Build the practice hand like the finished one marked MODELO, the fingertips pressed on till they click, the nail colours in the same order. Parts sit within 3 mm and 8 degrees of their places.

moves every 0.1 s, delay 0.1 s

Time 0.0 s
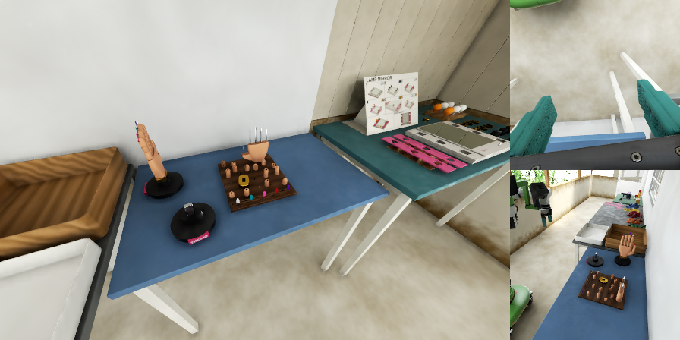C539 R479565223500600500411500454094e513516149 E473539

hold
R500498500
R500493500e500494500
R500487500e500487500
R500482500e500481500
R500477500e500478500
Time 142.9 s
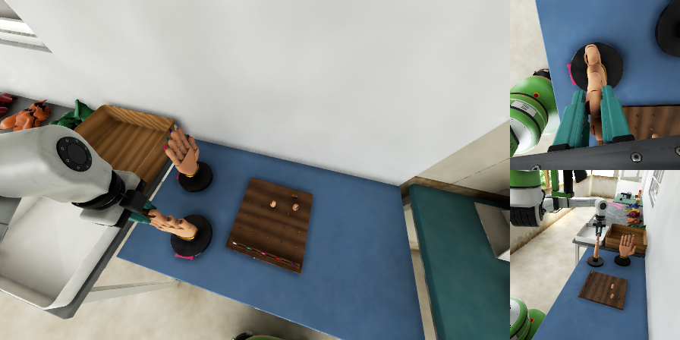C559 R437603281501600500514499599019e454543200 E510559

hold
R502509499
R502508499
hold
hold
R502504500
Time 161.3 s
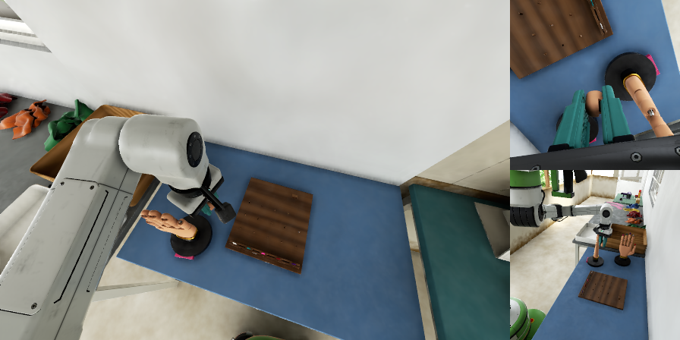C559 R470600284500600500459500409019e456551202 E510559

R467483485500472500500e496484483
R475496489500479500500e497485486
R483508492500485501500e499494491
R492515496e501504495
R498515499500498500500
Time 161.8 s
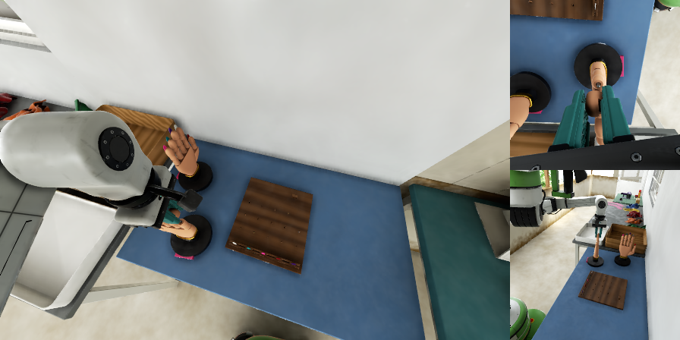C559 R457596278500600500497500400019e455546196 E510559

R500509500
hold
hold
hold
hold
R500506499
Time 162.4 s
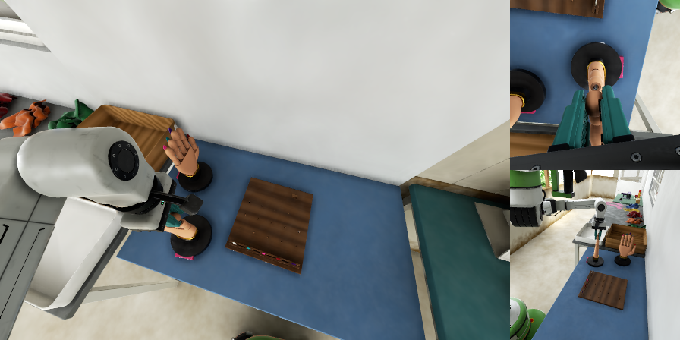C559 R456600278500600500499500400019e455548195 E510559

R499512499
R499514499
R500511499
R500510499
R500509500
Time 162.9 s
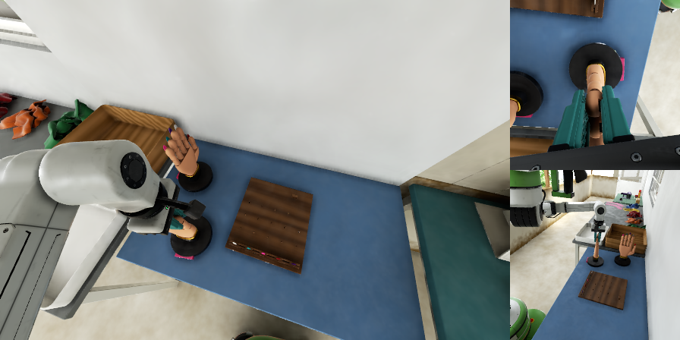C559 R456605277500600500499500400019e456551195 E510559

R500510500
R500512500
hold
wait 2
R500504499
R500501499499500501510
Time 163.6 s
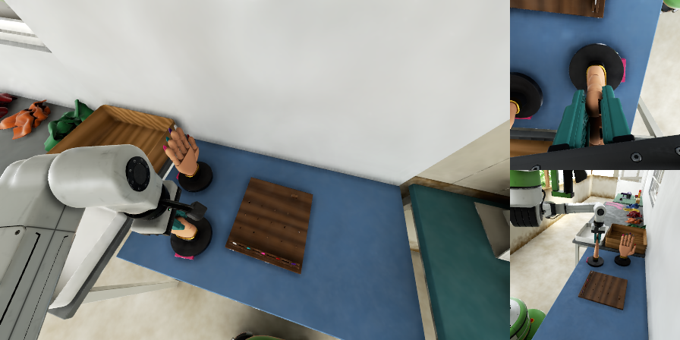C559 R456607278500600501499501400019e456552195 E510559

R500500499499500500508
hold
hold
R500500500
hold
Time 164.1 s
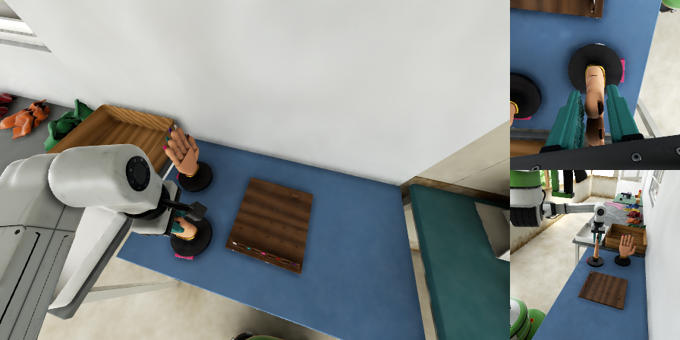C559 R456607277500600500499500400027e456552195 E510559

hold
hold
R500488500e497490500
R500477500
R503472499500504501500
R507476498500510500500
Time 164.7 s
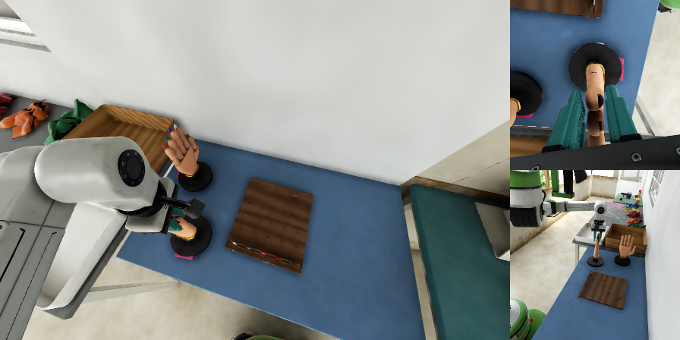C559 R456601277499600500498500400027e455547195 E510559

R516486496500524500500
R523499494500536500503e500497496
R528509493500543500500e500499494
R529514493500545500500e501503496
R529516493500546499500e501505497
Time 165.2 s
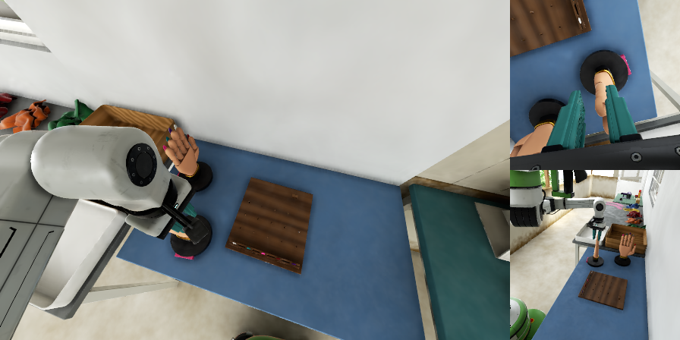C559 R467598275499600500446500416030e455546193 E510559

R529518493500546499500e501504498
R529519493500546500500
R529519494500546500500
R528520495500546500500
R528520495500545500500e501502508
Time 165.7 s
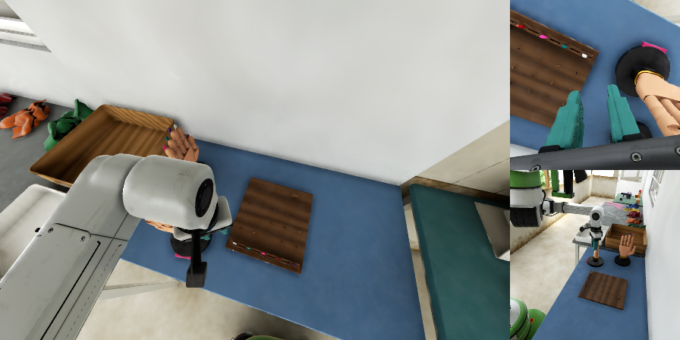C559 R480607272500600501403500476030e455548193 E510559

R528519496500545500500
R527519496500546500500
R527519496500546500500
R528519497500546500500
R529520497500546500500e500499519
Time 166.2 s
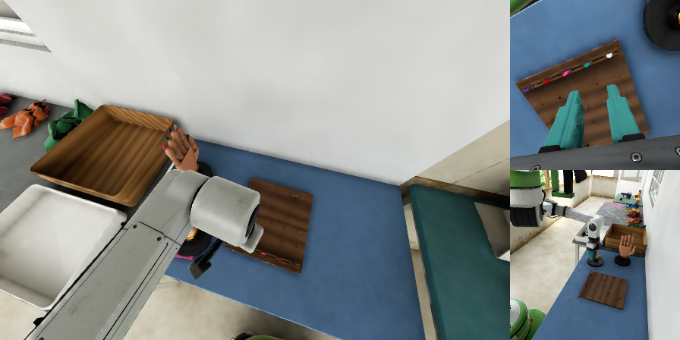C559 R496619269500600501422499563030e456550199 E510559

R529521496500546500500
R529521495500545500500
R529522494500545500500
R531524488500541500500
R530525482500536500500
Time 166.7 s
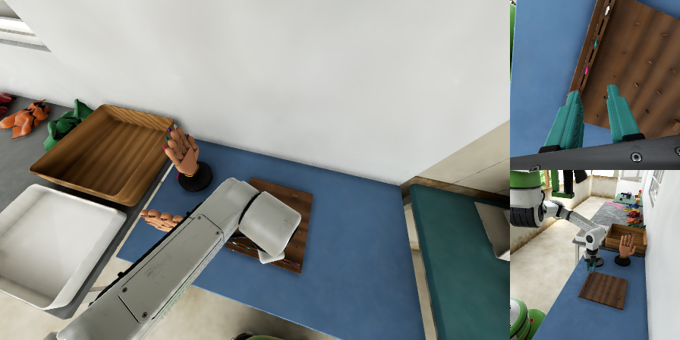C559 R512630267500600500494500600030e456550210 E510559

R524526482500527500500
R516526487500518500500
R508522493500509500500
R503516498
R500509500
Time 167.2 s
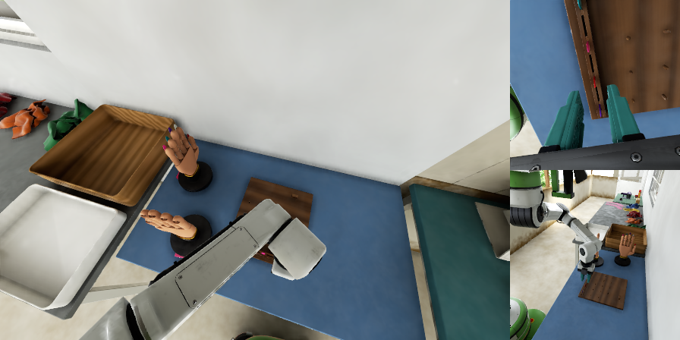C559 R521642260500600500530500596030e458555214 E510559

hold
hold
hold
hold
R500509500500500500483
R500517500
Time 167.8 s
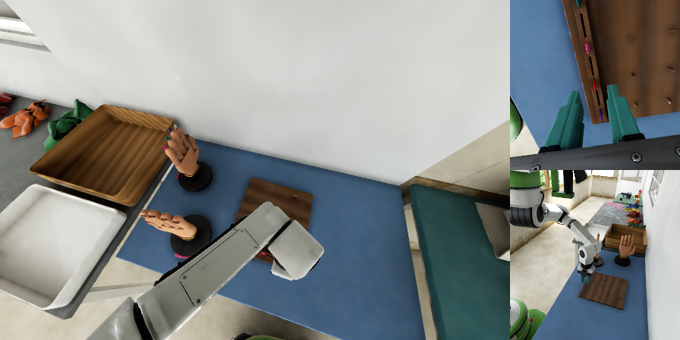C559 R521645260500600500530500596030e459557214 E510559

R500519500
R500515500
R500508500
R500502500
hold
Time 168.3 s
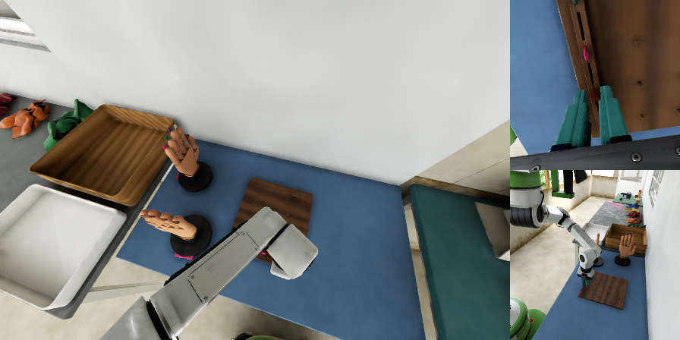C559 R521652260500600500530500596013e460560215 E510559

R500500500500500500487
hold
hold
hold
hold
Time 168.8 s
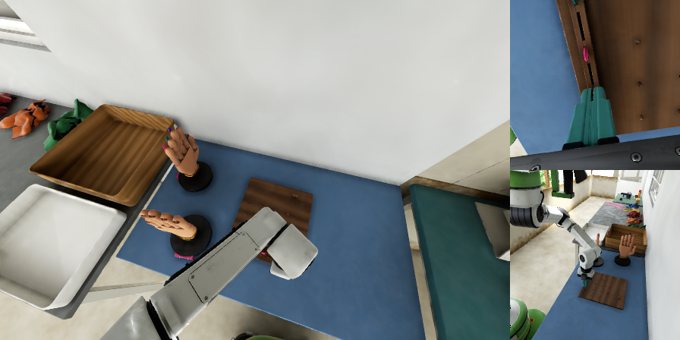C559 R521652260500600500530500596001e460560215 E510559

hold
R500491500
R499481501
R494470508
R487463514499499500500
R478458517
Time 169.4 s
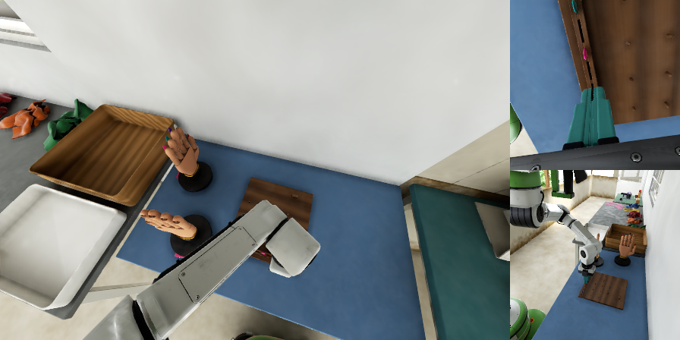C559 R519643263500600500529500596001e459556215 E510559

R471456515500499500500
R466456511500499500500
R463457507500498500500
R460460505500498500500
R458461503500498500500
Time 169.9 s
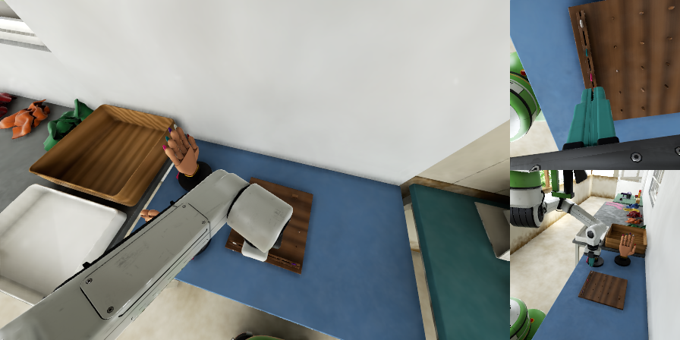C559 R503620269500600500527500596001e454537209 E510559

R457462503500498500500
R456463503500498500500
R455464504500498500500
R455464505500498500500
R456465507500497500500e502478490
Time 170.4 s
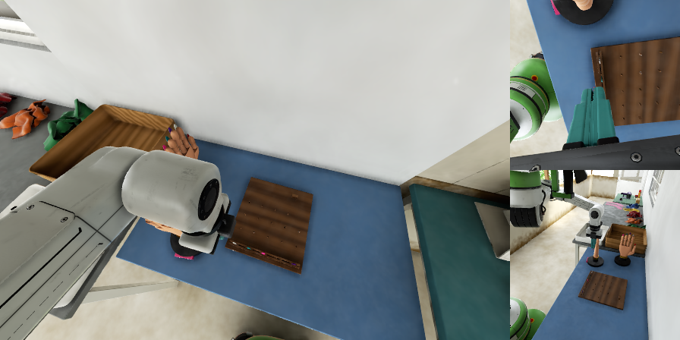C559 R477599271500600500523500597001e453521194 E510559

R455466508
R453469509500498500500
R451472509500498500500
R449477510500497500500e501491506
R448485512500497501500e500495512
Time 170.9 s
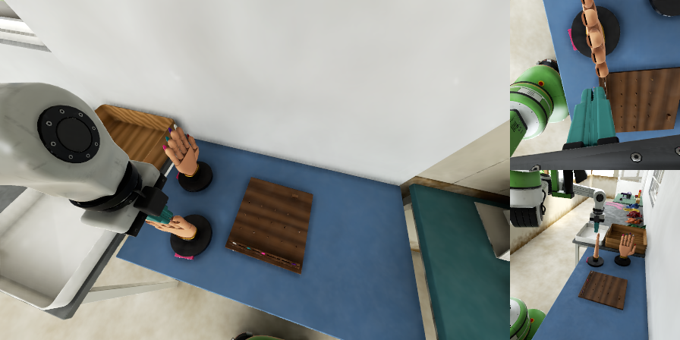C559 R452583275501600500519500598001e454514194 E510559

R449501512500498501500e499505515
R453518511500498501500e498516517
R464535508e498525515
R477546505500499501500e498529513
R488548502e499527507
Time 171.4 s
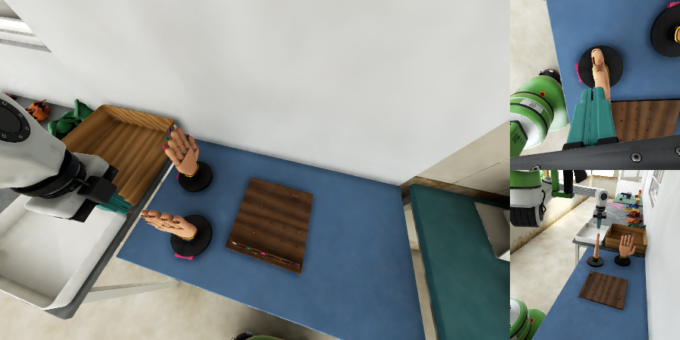C559 R431595280500600499516501599001e453524202 E510559

R496542501e500521506
R500532500
R500518500
R500510500
hold
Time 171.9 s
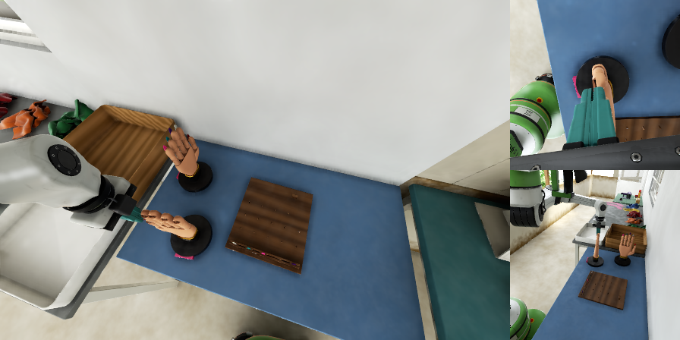C559 R429609280500600499516501599001e453531204 E510559

hold
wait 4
R501501499
R501503499
R501505499501499499500
R501506499
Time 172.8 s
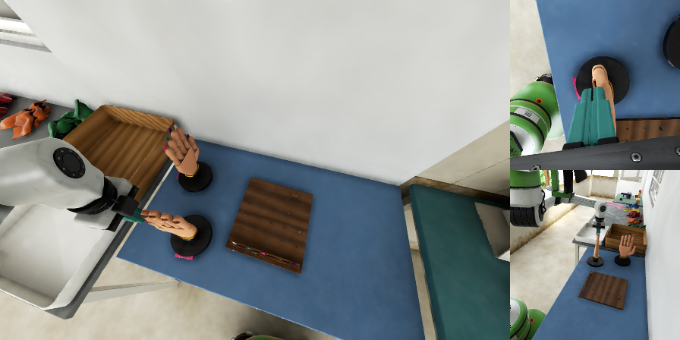C559 R429609280500600500515500599001e453531203 E510559

R501506499
R501506500
R500505501
R500505501
R500505500
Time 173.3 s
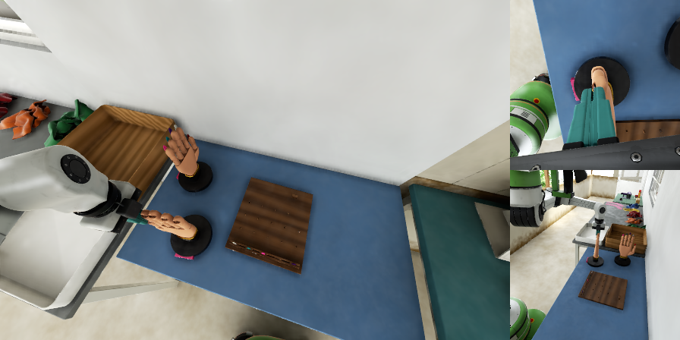C559 R430613280501600500515500599001e453534203 E510559

R500505500
R500505500
R501505500
R500504499
R500502499
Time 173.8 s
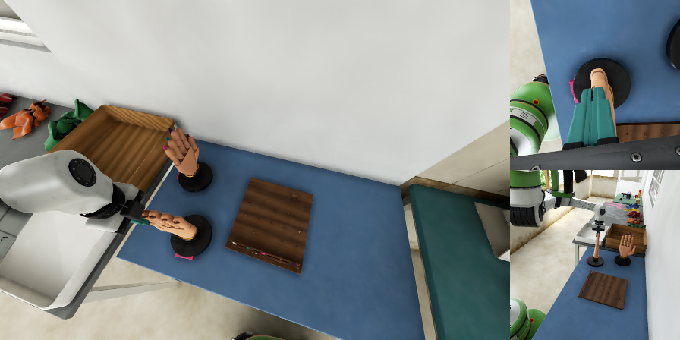C559 R430616280501600500515499599001e453536204 E510559

hold
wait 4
R500501499
hold
hold
R501500500
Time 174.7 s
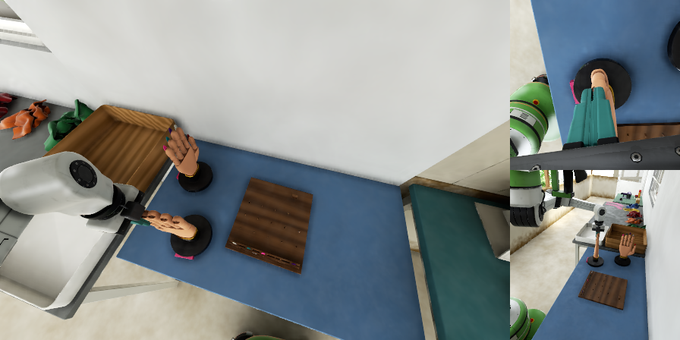C559 R430616280500600501515499599001e453536203 E510559

hold
hold
R500501500500500500512
hold
hold
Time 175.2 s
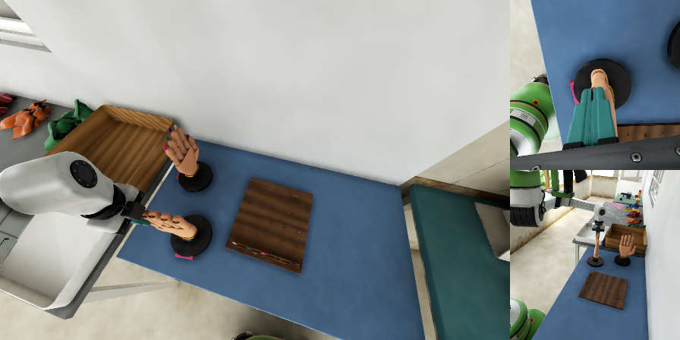C559 R430616280500600501515499599003e453536203 E510559

R501500500
hold
hold
hold
hold
R500489500
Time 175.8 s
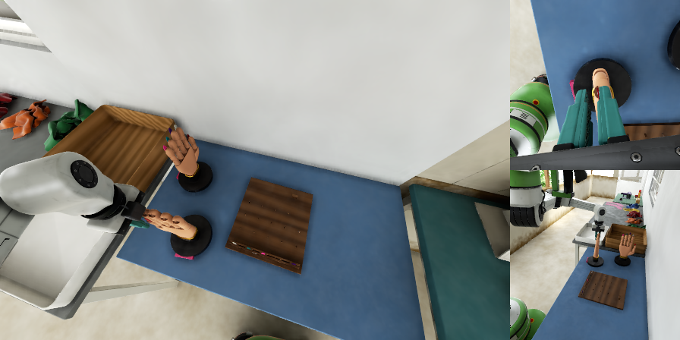C559 R430616280500600500515499599013e453536203 E510559

R501476500499500500500
R501461499e498476498
R503452499e499469494
R508447498500501500500e500467492
R516448498500502500517e501469491
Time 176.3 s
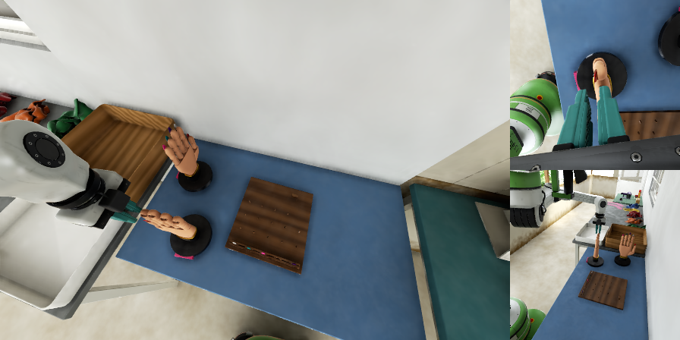C559 R431596279500600500515500599013e453524201 E510559

R529459496500502500500e502473487
R540471494500503500500
R547493492500504500500
R549512492500504500500e500502491
R548526492500504499500e499509495
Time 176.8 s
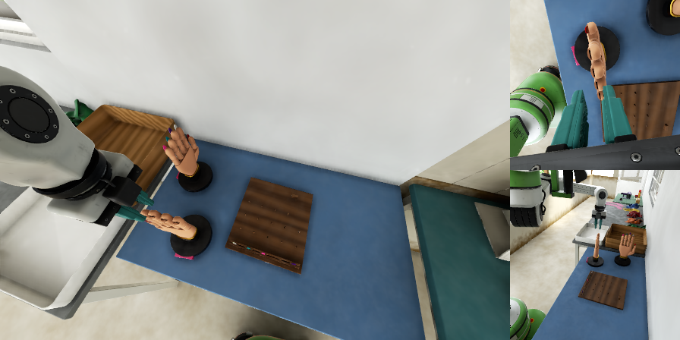C559 R452586276499600500521500598030e454516195 E510559

R546532493500504499500e499511501
R542536493500503499500
R539539494500503500500
R535542495500503500500
R532545495
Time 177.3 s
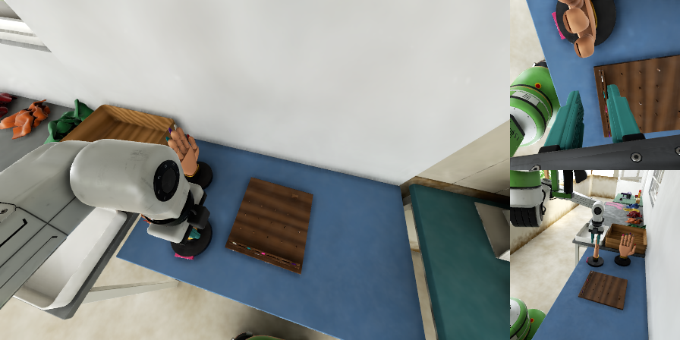C559 R473605273499600500527500596030e453525196 E510559

R527548496500502500500e500528510
R522550496500502500500e502530512
R516551497e503531511
R511551498500501500500e504532508
R507545499e505529508
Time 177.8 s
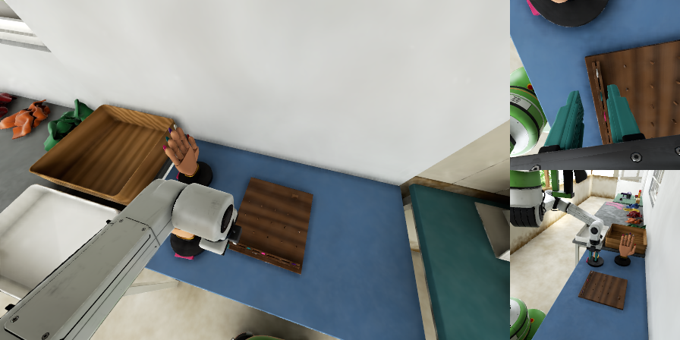C559 R484632272500600500529500596030e454541202 E510559

R504537499e505524506
R501527499e504517504
R500518500
R500509500
hold
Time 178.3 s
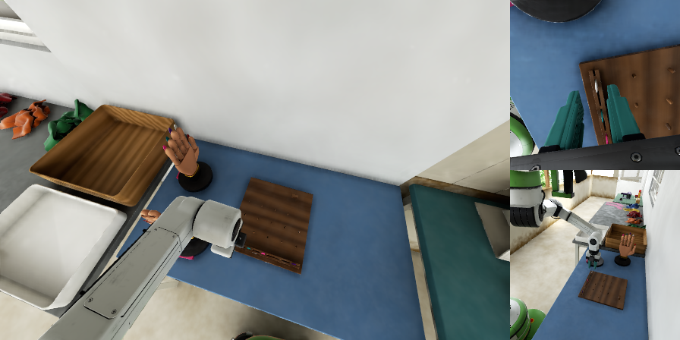C559 R485645271500600500530500596030e456549204 E510559

hold
hold
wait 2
R500508501500500500483
R500516501500500499500
R500518501
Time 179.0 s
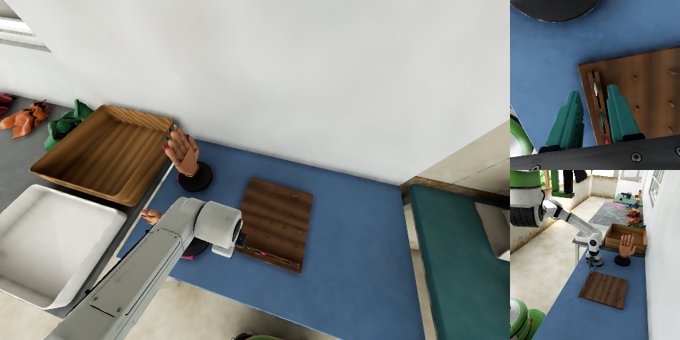C559 R485647272500600500530500595030e456550204 E510559

R499514500
R500508500
R500503500
hold
R500500500500500500487
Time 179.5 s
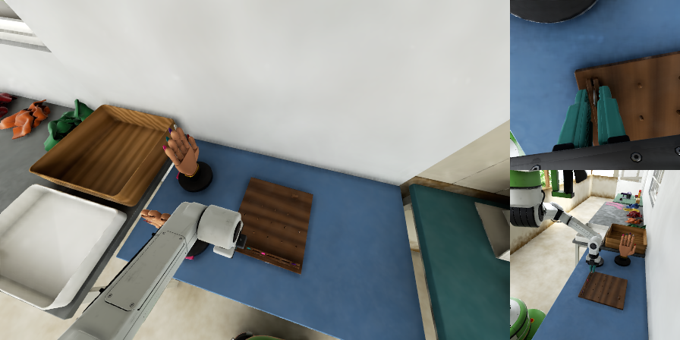C559 R485653272500600500530500595013e457554205 E510559

hold
hold
hold
hold
hold
R500490500
